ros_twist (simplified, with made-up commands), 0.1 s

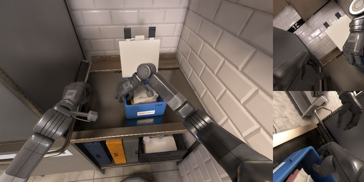R 508 15 968, 25 6 -97, -23 97 0, 24, tips 17 27 124, 25 66 126, 4 66 124, -13 63 121, -28 65 109. L 463 179 1077, 61 -5 -79, -79 6 -61, 18, tips 15 -30 124, 21 -64 125, 4 -63 125, -13 -64 122, -27 -66 109. Base. Head -6 46. Camera 72 -7 1477, 69 -7 -72, -10 -100 0

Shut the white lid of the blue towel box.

right_twist: {linear: {x: 0.007, y: -0.010, z: -0.004}, angular: {x: 0.00, y: 0.00, z: 0.00}}
right_gripper: {position: 0.034}
right_thumb: {thumb_x: 0.000, thumb_y: 0.000, thumb_z: 0.000}
right_index: {index_x: 0.000, index_y: 0.000, index_z: 0.000}
right_middle: {middle_x: 0.000, middle_y: 0.000, middle_z: 0.000}
right_ring: {ring_x: 0.000, ring_y: 0.024, ring_z: 0.007}
right_little: {little_x: 0.012, little_y: 0.015, little_z: 0.002}
left_twist: {linear: {x: 0.000, y: 0.000, z: 0.000}, angular: {x: 0.00, y: 0.00, z: 0.00}}
left_gripper: {position: 0.018}
left_thumb: {thumb_x: 0.000, thumb_y: 0.000, thumb_z: 0.000}
left_index: {index_x: 0.000, index_y: 0.000, index_z: 0.000}
left_middle: {middle_x: 0.000, middle_y: 0.000, middle_z: 0.000}
left_ring: {ring_x: 0.000, ring_y: 0.000, ring_z: 0.000}
left_little: {little_x: 0.000, little_y: 0.000, little_z: 0.000}
cmd_vel: {linear: {x: 0.000, y: 0.000}, angular: {z: 0.00}}
head: {pan: 0.00, tilt: 0.00}
